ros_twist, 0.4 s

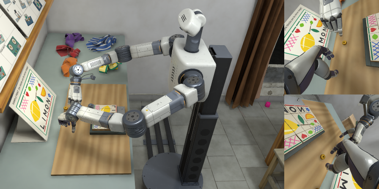R 670 -19 899, 22 8 -97, -22 98 3, 23, tips 15 20 124, 16 73 125, 6 43 74, -10 40 66, -21 39 60. L 684 137 893, 0 0 -100, -57 82 0, 47, tips 15 -16 124, 24 -78 125, 6 -77 126, -10 -40 66, -22 -39 59. Base. Camera 471 1316 2029, -11 -79 -61, -99 8 7

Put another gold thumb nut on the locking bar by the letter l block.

right_twist: {linear: {x: -0.004, y: -0.017, z: 0.004}, angular: {x: -0.11, y: 0.44, z: -0.20}}
right_gripper: {position: 0.024}
right_thumb: {thumb_x: 0.000, thumb_y: 0.000, thumb_z: 0.000}
right_index: {index_x: 0.000, index_y: 0.000, index_z: 0.000}
right_middle: {middle_x: 0.000, middle_y: 0.000, middle_z: 0.000}
right_ring: {ring_x: 0.000, ring_y: 0.000, ring_z: 0.000}
right_little: {little_x: 0.000, little_y: 0.000, little_z: 0.000}
left_twist: {linear: {x: 0.000, y: 0.000, z: 0.000}, angular: {x: 0.00, y: 0.00, z: 0.00}}
left_gripper: {position: 0.047}
left_thumb: {thumb_x: 0.000, thumb_y: 0.000, thumb_z: 0.000}
left_index: {index_x: 0.000, index_y: 0.000, index_z: 0.000}
left_middle: {middle_x: 0.000, middle_y: 0.000, middle_z: 0.000}
left_ring: {ring_x: 0.000, ring_y: 0.000, ring_z: 0.000}
left_little: {little_x: 0.000, little_y: 0.000, little_z: 0.000}
cmd_vel: {linear: {x: 0.000, y: 0.000}, angular: {z: 0.000}}
